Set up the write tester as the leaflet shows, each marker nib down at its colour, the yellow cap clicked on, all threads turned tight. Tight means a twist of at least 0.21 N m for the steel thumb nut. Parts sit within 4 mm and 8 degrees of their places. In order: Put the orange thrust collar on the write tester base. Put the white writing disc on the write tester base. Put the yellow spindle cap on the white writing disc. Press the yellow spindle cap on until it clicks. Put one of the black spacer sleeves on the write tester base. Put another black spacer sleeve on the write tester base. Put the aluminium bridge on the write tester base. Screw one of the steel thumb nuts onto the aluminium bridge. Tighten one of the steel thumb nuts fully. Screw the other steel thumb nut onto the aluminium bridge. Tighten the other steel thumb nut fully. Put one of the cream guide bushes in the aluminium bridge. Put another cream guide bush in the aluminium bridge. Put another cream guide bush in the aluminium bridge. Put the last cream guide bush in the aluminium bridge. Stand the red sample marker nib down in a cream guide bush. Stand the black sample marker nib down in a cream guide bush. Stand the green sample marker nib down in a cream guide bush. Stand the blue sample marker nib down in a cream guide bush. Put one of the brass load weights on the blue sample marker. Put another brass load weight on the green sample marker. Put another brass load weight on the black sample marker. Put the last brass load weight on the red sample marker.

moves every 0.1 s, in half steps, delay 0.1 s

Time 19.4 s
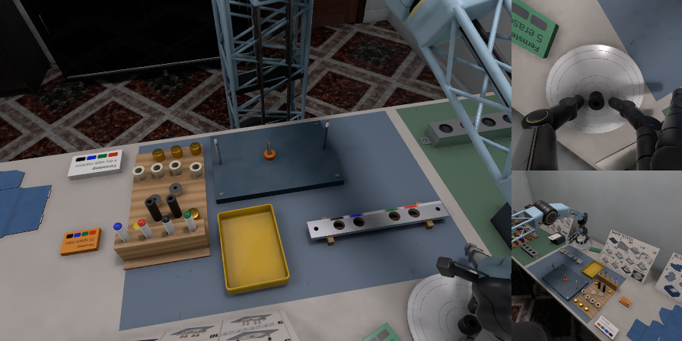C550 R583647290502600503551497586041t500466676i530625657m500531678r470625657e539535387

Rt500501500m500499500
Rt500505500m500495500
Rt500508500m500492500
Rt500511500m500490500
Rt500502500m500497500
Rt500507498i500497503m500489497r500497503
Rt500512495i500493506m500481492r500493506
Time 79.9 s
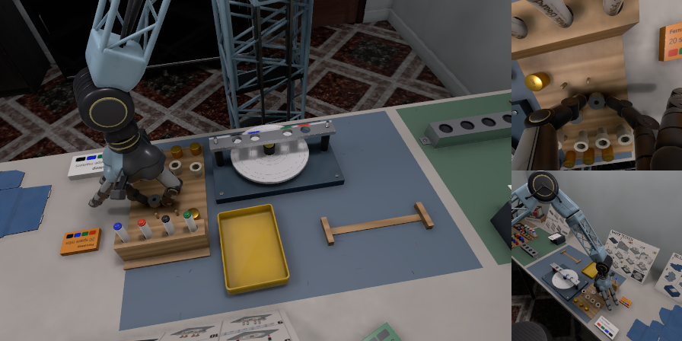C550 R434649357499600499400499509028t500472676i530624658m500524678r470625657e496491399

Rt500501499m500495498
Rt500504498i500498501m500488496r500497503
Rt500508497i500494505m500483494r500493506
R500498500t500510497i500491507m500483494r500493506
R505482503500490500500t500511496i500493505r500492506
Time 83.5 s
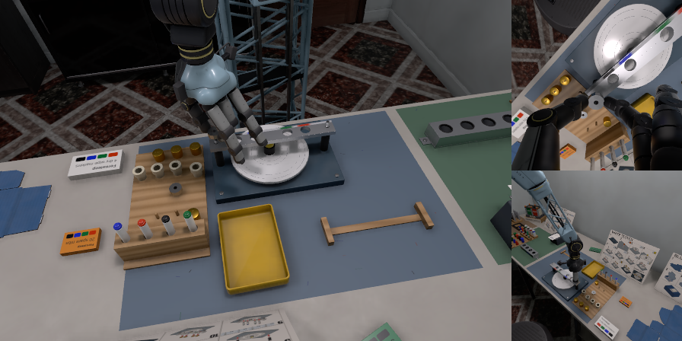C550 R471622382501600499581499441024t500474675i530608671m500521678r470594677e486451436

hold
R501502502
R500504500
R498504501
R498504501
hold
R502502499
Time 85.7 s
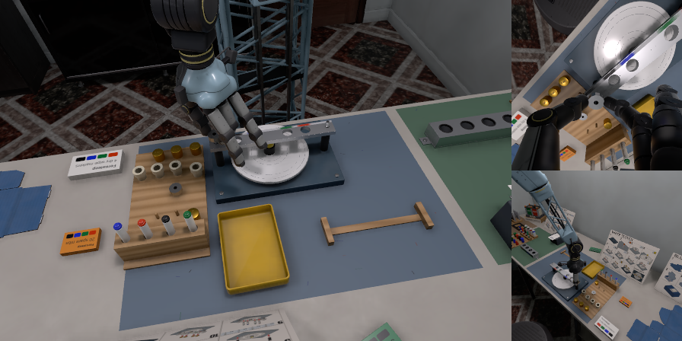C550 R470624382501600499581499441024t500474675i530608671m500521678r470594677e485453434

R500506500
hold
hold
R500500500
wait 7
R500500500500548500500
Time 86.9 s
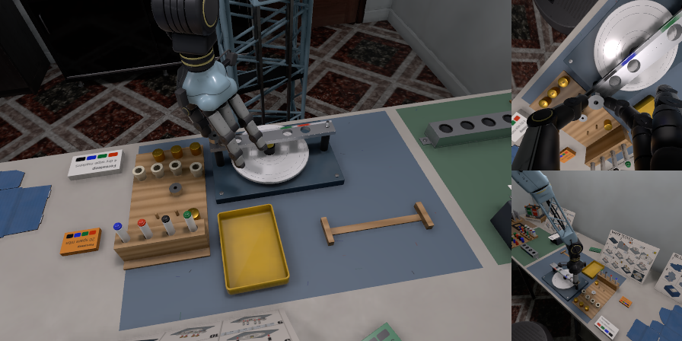C550 R470625383501600499581499441024t500474675i530608671m500521678r470594677e485453434

R500500500500596500500
R500500500501614502500
R500500500501614502500
R500500500500614500500
R500500500500614500500
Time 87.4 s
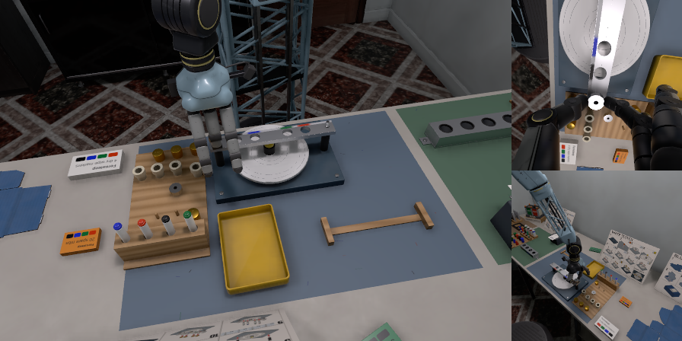C550 R470625383500600499504499400024t500474675i530608671m500521678r470594677e497454429

R500500500501612502500
R501500502501610502500
R501500502501606502500
R501500502501604502500e565518479
R500500500501604502500
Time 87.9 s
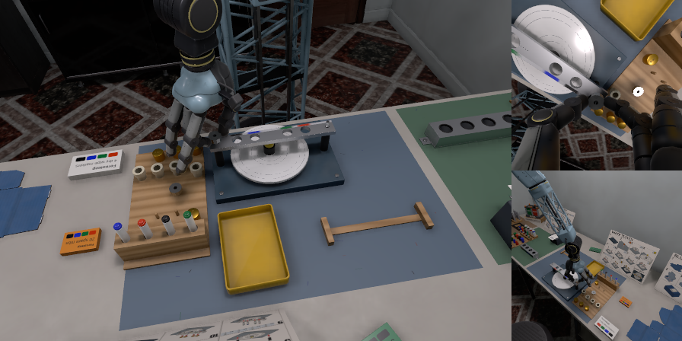C550 R470625383499600500415499447024t500474675i530608671m500521678r470594677e513457424

R500500500501604502500
R501500502500602500500
R502500501500600500500
R502500499501598502500
R502500499501596502500
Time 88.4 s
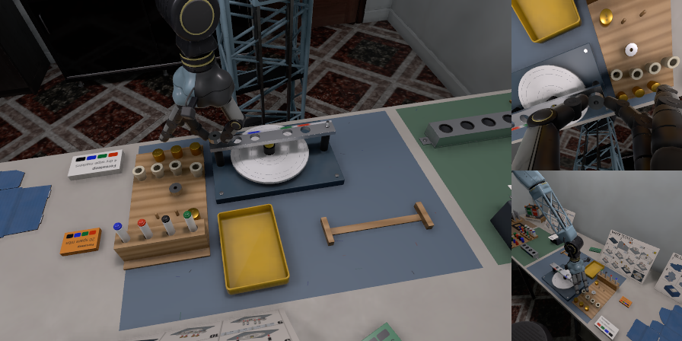C550 R470626383500600501409499540024t500474675i530608671m500521678r470594677e528464420

R502500499501596502500
R502500499501594502500e553532482
R502500499500592500500
R502500499498592501500
R500500500500590500500
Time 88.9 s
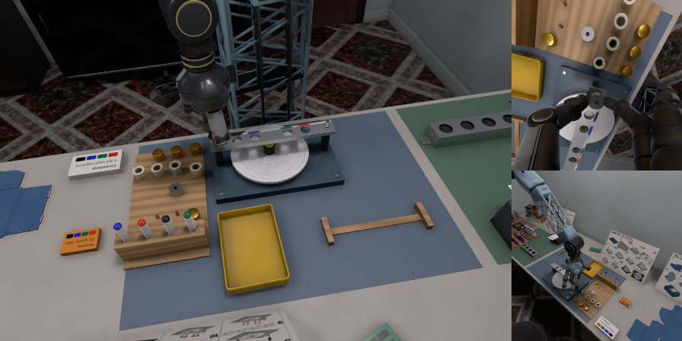C550 R470626383501600501475499597024t500475675i530608671m500522678r470594677e540471416

R502500499501590502500e544536487
R502500499501590502500
R502500499500588500500
R499500498500588500500
R499500498500588500500e534534488
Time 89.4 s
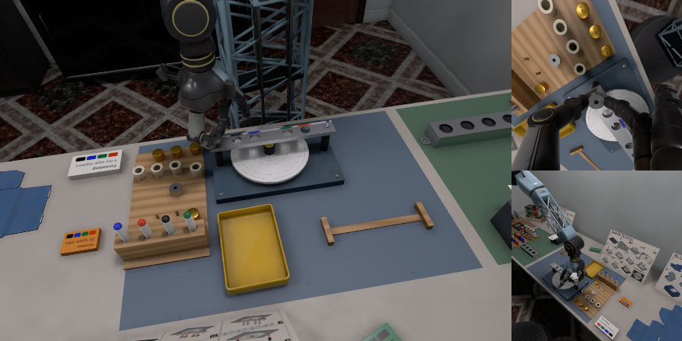C550 R471626383501600501557499582024t500475675i530608671m500522678r470594677e550480413

R502500499500588500500
R500500500500564500500
R500500500500528500500
hold
hold
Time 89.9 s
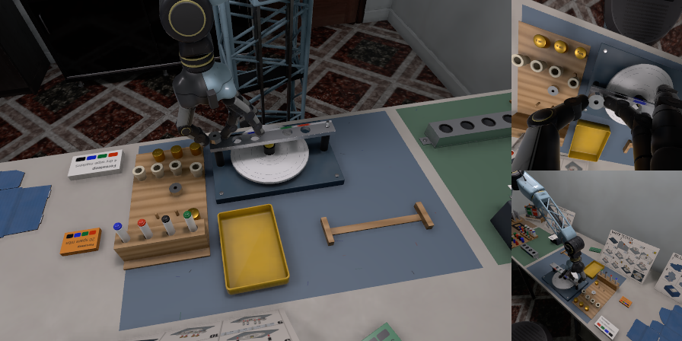C550 R471626383502600500591499541024t500474675i530608671m500521678r470594677e555485411

R500496500t500507498m500489497
R500494500t500502499m500497499
R500494500t500499500m500500499
R500494500500494500500m500500499
R500496500500464500500t500499500m500501500
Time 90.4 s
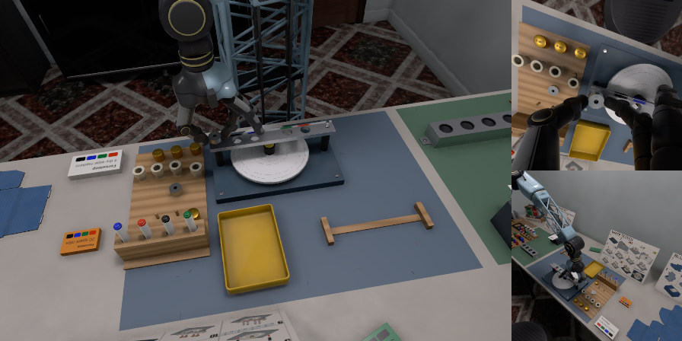C550 R471625383502600500591498542027t500473676i530608671m500523678r470594677e555484412

R500500500500430500500m500501500e481478508
R501500502500414500500t500497500m500503500
R501498502498412501500t500496500m500503500
R499498502498412501500t500498500i500503498m500504500r500506497e470470511
R498498501500412500500i500508494r500517491
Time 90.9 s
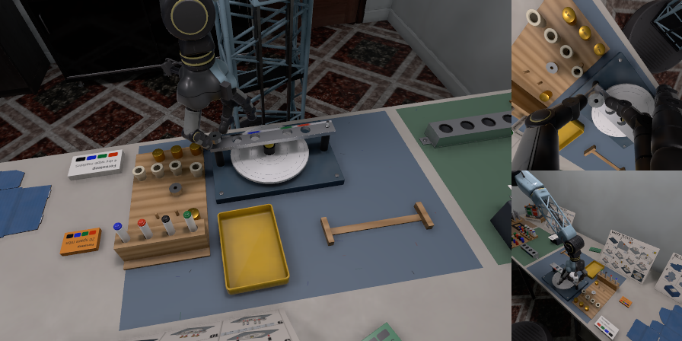C550 R471625383501600500544499590033t500470676i530608671m500526678r470594677e548476414

R500500500500414500500i500511492r500517491
R500498500500414500500i500508494r500516490
R501498502499410498500i500506495r500512491
R500498500499408498500i500505496r500509493
R498498501500408500500i500505496r500508493
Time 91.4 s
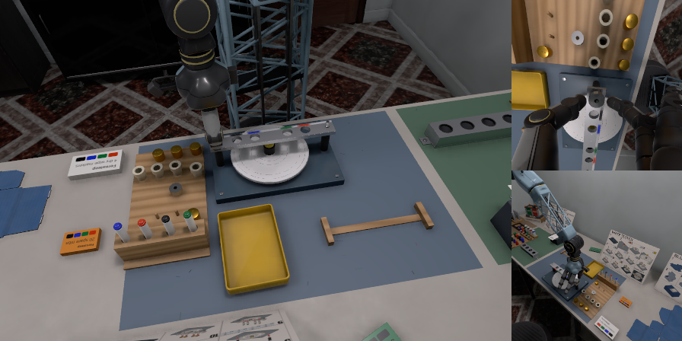C550 R471624383501600501462500592036t500469676i530616664m500528678r470618663e536468418

R498498501500406500500
R500500500500404500500i500505495r500503497e458478514
R499500498500402500500i500504496r500505496
R500500500502402499500i500504496
R500498500501402498500i500503497r500503497
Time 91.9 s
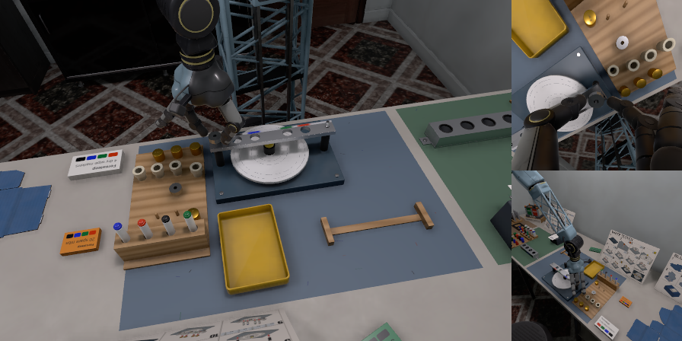C550 R470624383499600501403499526036t500469676i530620661m500528678r470623658e524461422

R498500501499400498500
R500500500499398498500
R500500500500396500500i500503497
R499498498500394500500i500503497
R500498500499392498500i500506494
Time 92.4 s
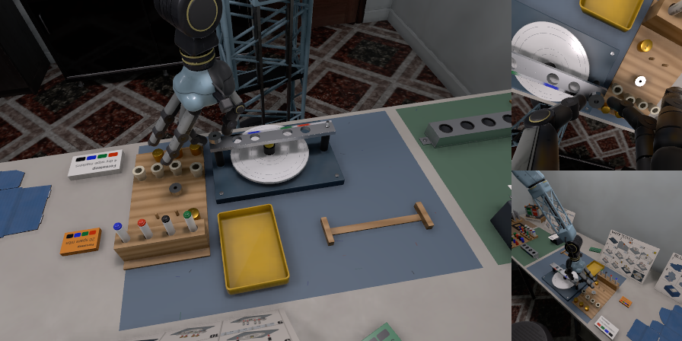C550 R470624383499600500425499434036t500469676i530618663m500528678r470625657e509456426

R500498500499392498500
R500500500502392499500
R502500499502392499500e454494514
R502500499499392498500
R501500502499392498500
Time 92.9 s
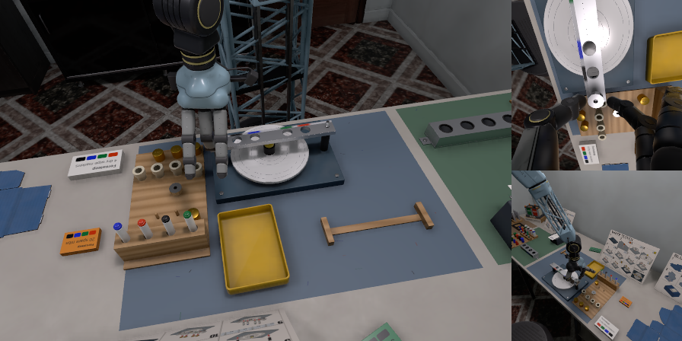C550 R470624382499600500519500402036t500469676i530619662m500528678r470625656e495453431

R501500502499392498500
R502500499499392498500
R500500500499392498500e455500516
R501500502500392500500
R502500501500408500500
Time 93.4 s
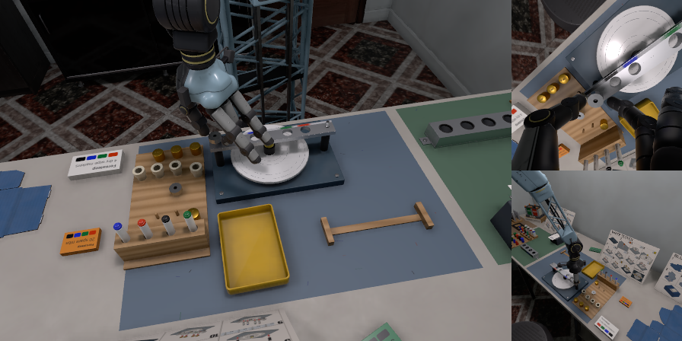C550 R471624383500600499594499467036t500469676i530619662m500528678r470625656e482453435

R500500500500450500500
hold
hold
hold
R499502502t500503500m500497500
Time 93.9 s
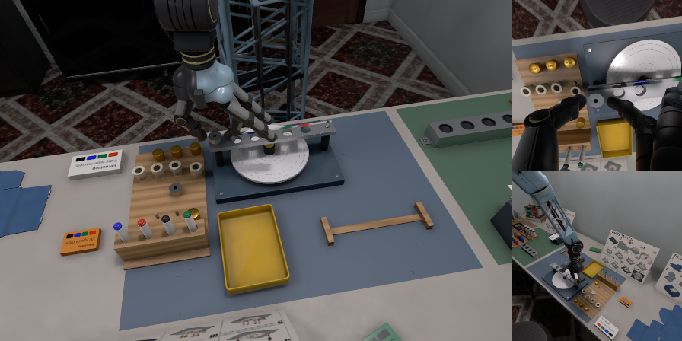C550 R471624383500600499600500499036t500469676i530619662m500528678r470625656e479453436

R500504500t500505500m500495500
R500504500t500505500m500495500
R500502500500508500500t500501500m500495500
R500500500500550500500t500499500m500495500
R502500499500594500500t500503499m500497499r500499501
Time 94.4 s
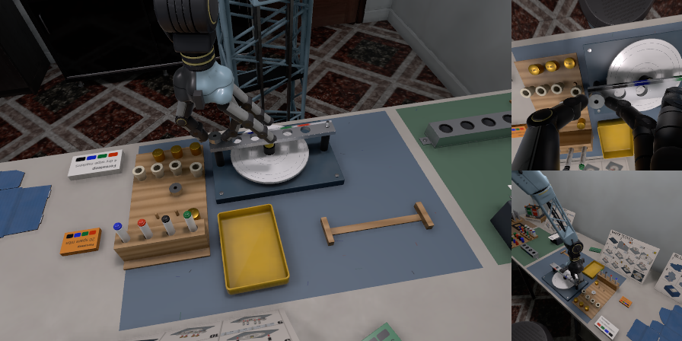C550 R470625383500600499600500491027t500473676i530619662m500523678r470625656e481453435

R500500500500614500500t500507498i500503498m500491497r500494505
R498500501500616500500t500512496i500499501m500486494r500493506
R500500500500616500500i500494504m500485494r500492506
R500498500501616502500t500511497i500491507r500492506
R500498500501616502500i500492506m500485495r500492506
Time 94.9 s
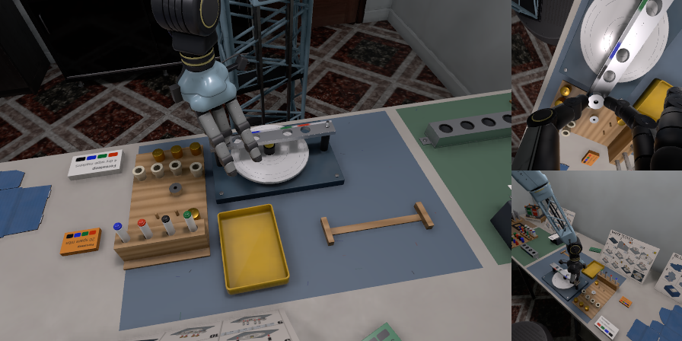C550 R470625382500600499540499408024t500474675i530615665m500521677r470617663e494454431

R501498502501614502500i500492505r500492505
R501498502500612500500i500495503r500492505
R500500500500610500500i500496502r500492505
R500500500501608502500i500494503m500484494r500492505
R500498500501606502500i500494503r500492505e565516479
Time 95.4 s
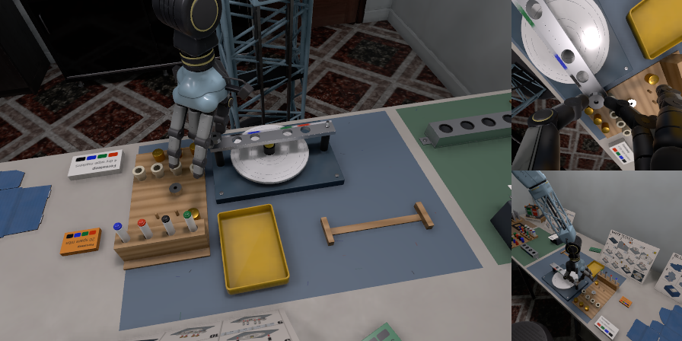C550 R470625383500600500438500421024t500474676i530606671m500522678r470605671e509456426

R501498502501604502500i500494503r500492504
R501500502500602500500i500494503
R500498500500600500500
R500498500501600502500i500495502r500498501
R502498499501600502500
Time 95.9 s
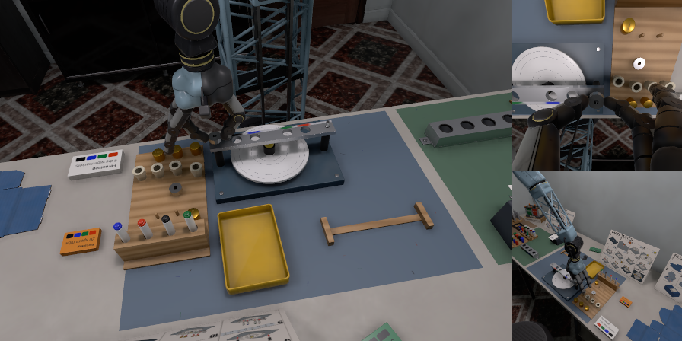C550 R470625383500600501400500508024t500474676i530597675m500522678r470596676e524461421

R500498500501600502500
R500498500500598500500
R502498499500594500500
R500498500501592502500e550530487
R500498500501592502500
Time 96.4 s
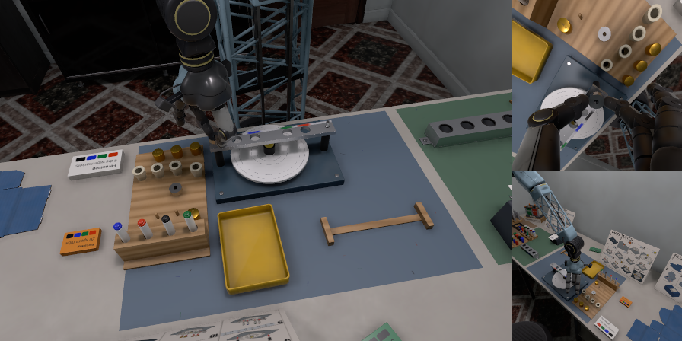C550 R470625383501600501447500585024t500474676i530594676m500522678r470595676e537469417

R502498499499592502500
R500498500498590501500
R500498500500588500500e542532486
R500498500500586500500
R502498499500586500500
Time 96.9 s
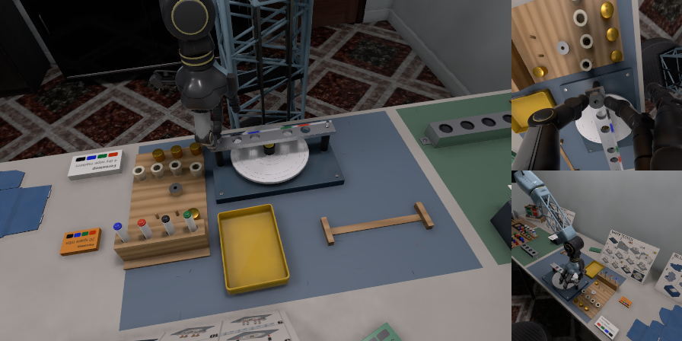C550 R471625383501600500530500596024t500475676i530594676m500522678r470595676e548477414

R500498500500586500500
R500500500501586502500
R502498499501576502500e531528493
R500498500500542500500
hold
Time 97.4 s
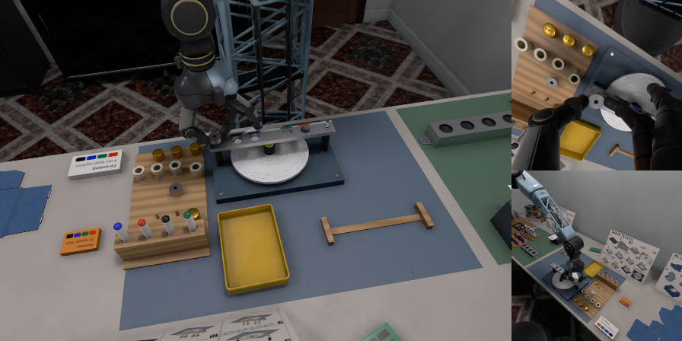C550 R471625383500600500587500550024t500474676i530594676m500522678r470595676e555484412

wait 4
R500496500
hold
hold
R500494500t500507498m500490497
R500490500t500502499m500498499
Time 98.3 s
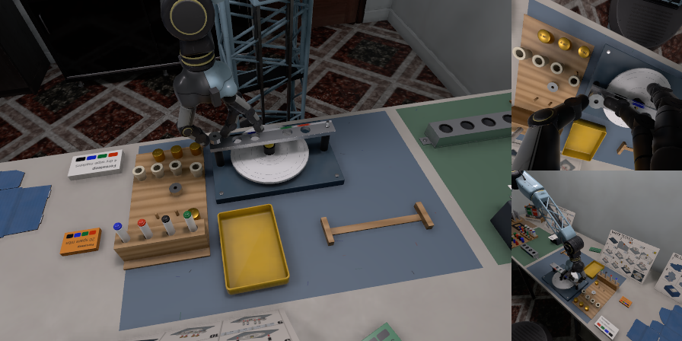C550 R471625383501600500587499549024t500474676i530594676m500522678r470595676e555483412

Rt500499500m500501500
R501494502500496500500
R501500502500466500500t500498500
R500502500500432500500m500501500e479482506
R500500500500416500500t500496500m500504500
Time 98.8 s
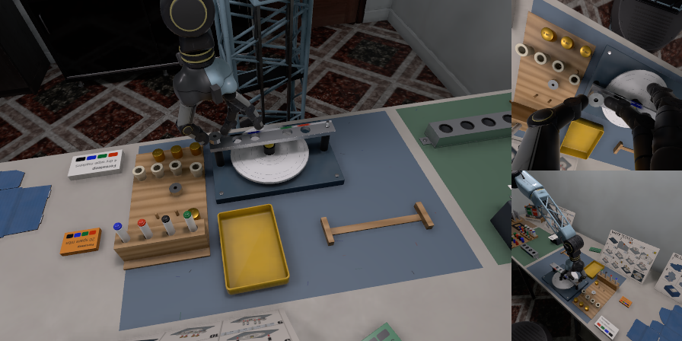C550 R471624383501600500577500564027t500473676i530594676m500523678r470595676e553480413

R501500502500412500500t500496500
R501500502500412500500t500498500i500504498m500503500r500504498
R498500501502412499500t500499500i500516492m500502500r500516491e467474510
R500498500502412499500i500520489r500522487
R500498500499412498500i500519488r500519488e464472511
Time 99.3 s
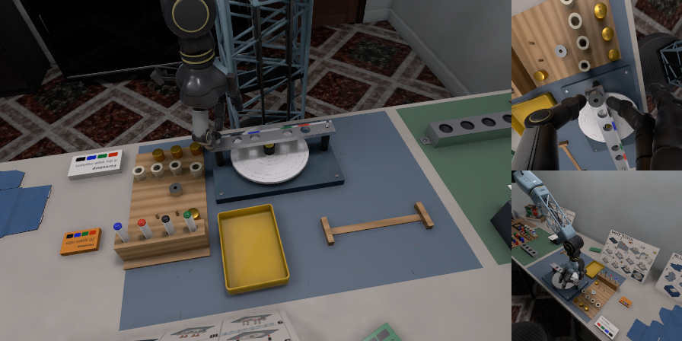C550 R470624383500600501504499600035t500469676i530604672m500528678r470604671e543472416

R498498501499412498500i500514490r500514490
R498500501500410500500i500510492r500508493
R500500500500406500500i500506495r500505495
R500500500500406500500i500503497r500503497
R498500501499406498500i500502498
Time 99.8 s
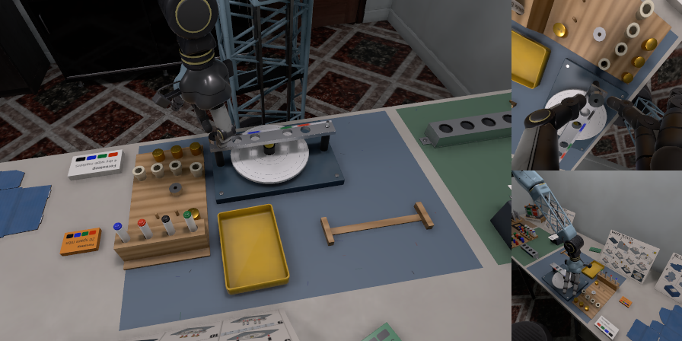C550 R470624383500600501426499567035t500469676i530624658m500528678r470623658e531465419

R500500500499404498500
R500498500500404500500i500504496
R500498500500404500500i500504496
R500500500500400500500e455482516
R498500501501398498500
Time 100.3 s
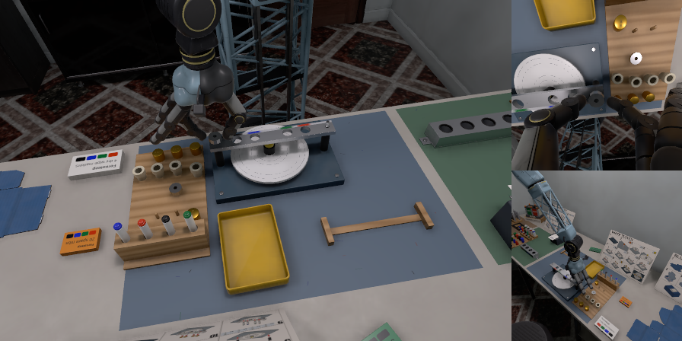C550 R470624383499600500402499482035t500469676i530622659m500528678r470624657e518458424

R502498499501396498500
R501498498499394498500
R500500500500392500500
R500500500500392500500
R502500499499392498500
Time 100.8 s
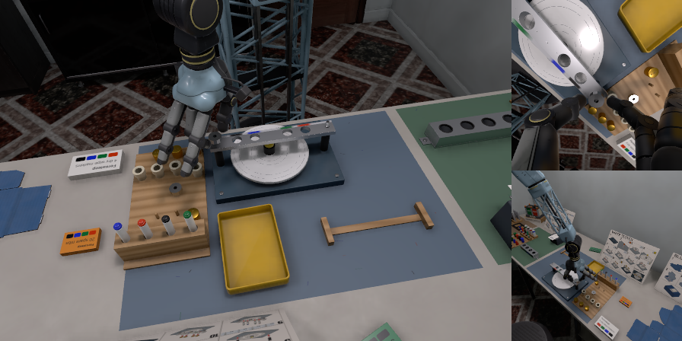C550 R470624383499600500464499407035t500469676i530622659m500528678r470624657e504454428

R500500500499390498500
R500498500499390498500
R502498499499392498500
R500500500500392500500
R501500502500392500500e456500515
